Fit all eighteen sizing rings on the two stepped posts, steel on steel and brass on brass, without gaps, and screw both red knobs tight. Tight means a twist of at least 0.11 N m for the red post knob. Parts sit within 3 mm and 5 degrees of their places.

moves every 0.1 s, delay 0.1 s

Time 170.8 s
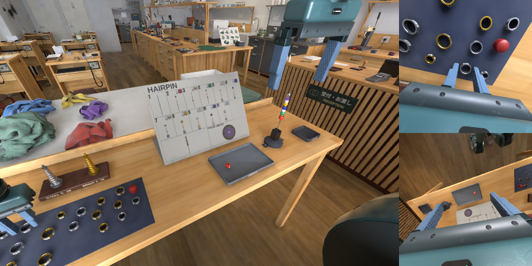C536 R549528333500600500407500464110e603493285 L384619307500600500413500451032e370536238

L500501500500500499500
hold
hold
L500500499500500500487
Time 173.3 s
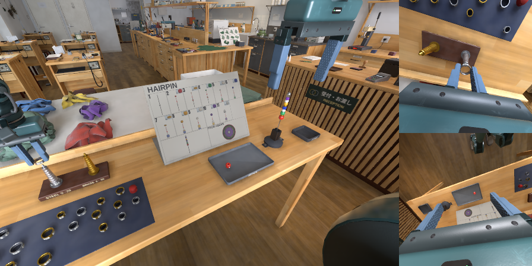C536 R549528333500600500407500464110e602493285 L383590340500600500413500451024e386529265

L499515500
L499525499
L499529500
L500532500
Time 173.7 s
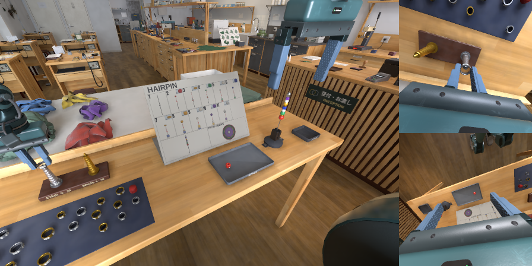C536 R549528333500600500407500464110e602493285 L383596340500600500413500451024e386531265

L500530500
L500526500
L500520500
L500513500
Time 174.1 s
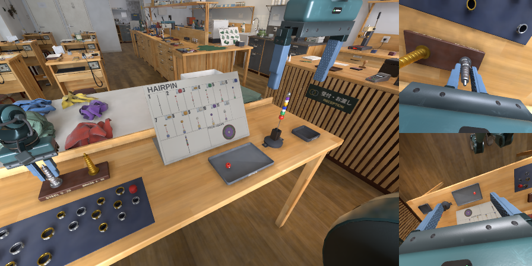C536 R549528333500600500407500464110e603493285 L383608340500600500413500451024e386537266

L500508501
hold
L499502500
hold
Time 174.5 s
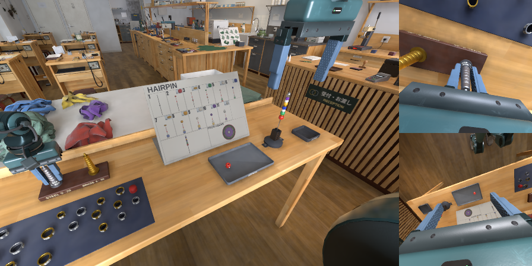C536 R549528333500600500407500464110e602493285 L383612340500600500413500451024e386539267

hold
L499501500500500500510
L499501500500500500508
hold
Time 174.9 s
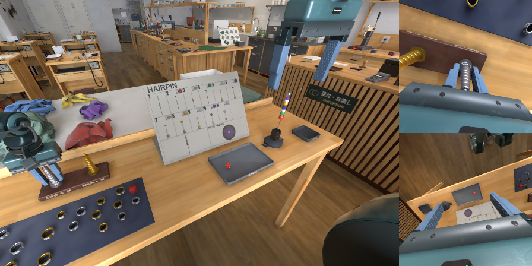C536 R549528333500600500407500464110e602493285 L383612340500600500413500451033e386539267

hold
L501496500
L501490500
L504486493
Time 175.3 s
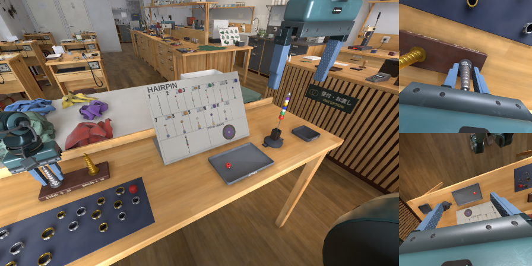C536 R549528333500600500407500464110e602493285 L383611340500600500413500451032e386539267

L511486482e487483483
L515491470
L518496460
L514501453
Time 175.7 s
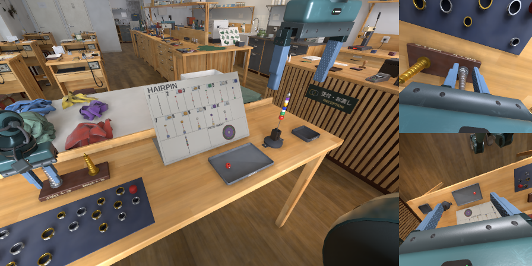C536 R549529333500600500407500464110e602493285 L387607331500600500413500451032e381534260

L507505450
L500508449
L497509448
L496509453e488502460
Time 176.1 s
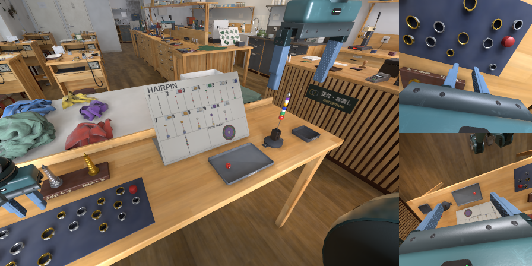C536 R549529333500600500407500464110e603493285 L390609310500600501413500451032e372532242

L496510459
L497511470
L498512483
L499510493
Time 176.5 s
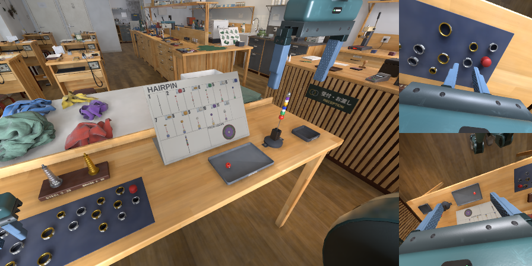C536 R549528333499600500407500464110e602493285 L388613295500600501413500451032e367534227

hold
L500501500
hold
hold
L500506501
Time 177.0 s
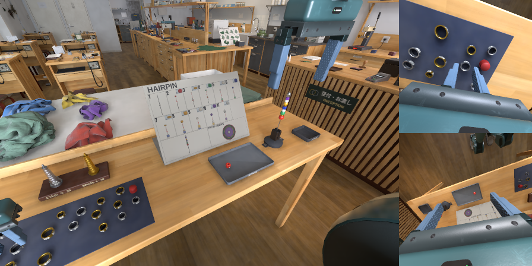C536 R549528333500600500407500464110e602493285 L388614294500600500413500451032e367535226

L500512501
L499512500
L499508500
L500503500
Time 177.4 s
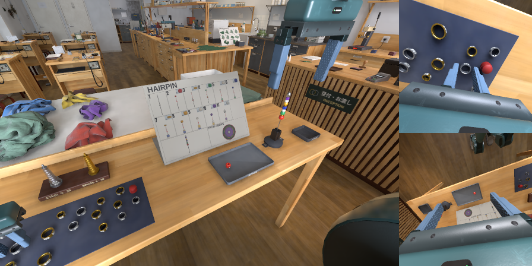C536 R549528333500600500407500464110e602493285 L388618294500600500413500451032e367536227

hold
hold
L500500500500500500486
hold
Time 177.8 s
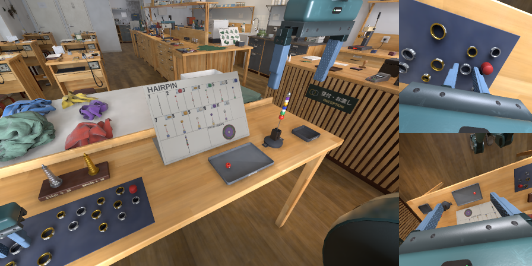C536 R549528333500600500407500464110e602493285 L388619294500600500413500451031e367536227

hold
hold
L500496500
L500488500500500500492
L500478506
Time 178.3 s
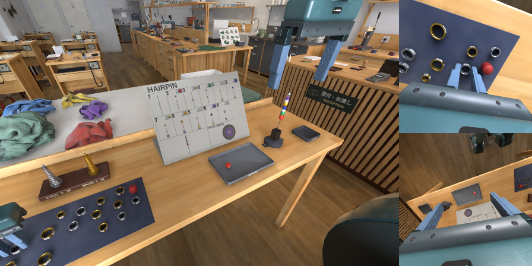C536 R549528333500600500407500464110e602493285 L388618294500600500413500451023e367536227

L499470515
L498467526
L498468537e509483531
L498471544
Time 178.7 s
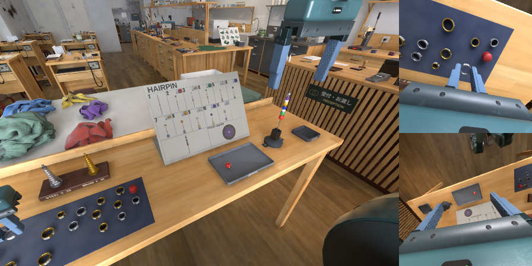C536 R549528333500600500407500464110e602493285 L387607300500600500413500451023e368532230

L497471547
L497473547
L495476548
L494482546
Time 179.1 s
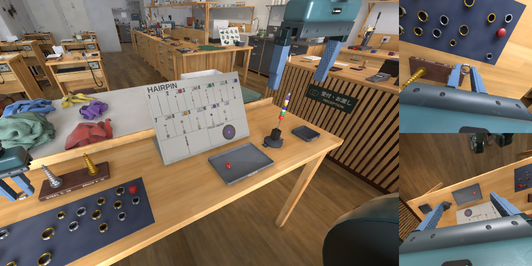C536 R549528333500600500407500464110e603493285 L386596319500600500413500451023e374527246

L493489542
L492496534
L493499524
L495501513
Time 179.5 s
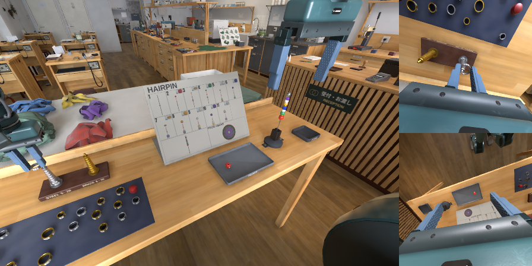C536 R549528333500600500407500464110e602493285 L384590337501600500413500451023e383528262

L498500505
hold
hold
L499510500
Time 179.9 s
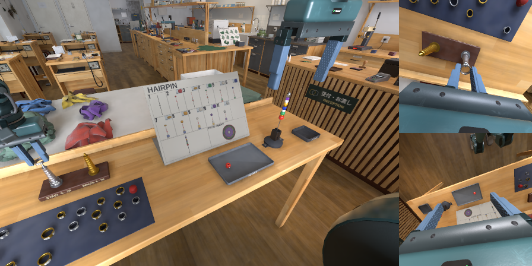C536 R549528333500600500407500464110e603493285 L383590340500600500413500451023e386529265

L499520500
L499531500
L500536500
L500534500
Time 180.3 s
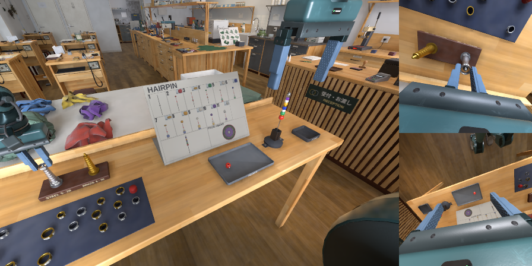C536 R549528333500600500407500464110e603493285 L383598340500600500413500451023e386532265

L500526501500500501500e502510503
L500517500e502505503
L500510500e501504502
L500505500e500503501
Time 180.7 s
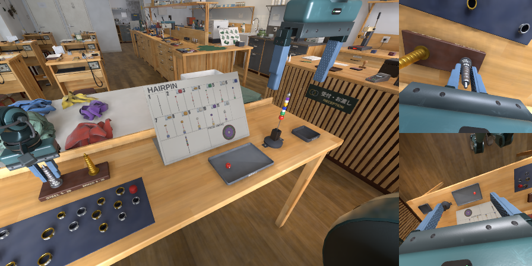C536 R549528333500600500407500464110e603493285 L383609340500600500413500451023e386537267

Le501499502
hold
hold
hold
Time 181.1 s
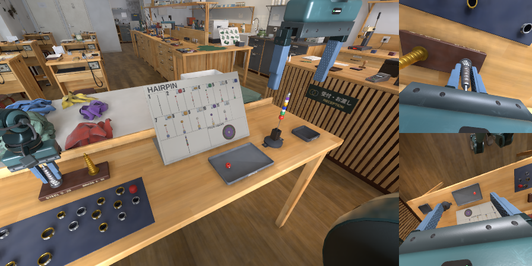C536 R549528333500600500407500464110e602493285 L383610340499600500413500451023e386537267

L500500500500500500510
L500500500500500500508
hold
hold
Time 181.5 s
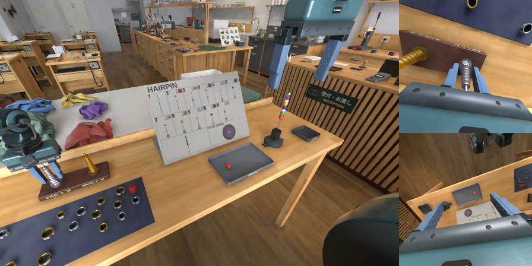C536 R549528333500600500407500464110e602493285 L383610340500600500413500451031e386537267

L500498500
L500491499
L503486495
L510486483
L519491471
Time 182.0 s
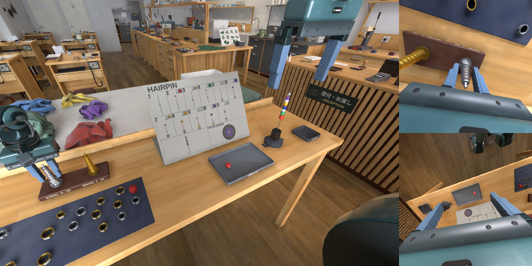C536 R549528333500600500407500464110e602493285 L383607339500600500413500451031e386535266

L528497464
L537504464
L545510470
L548514479
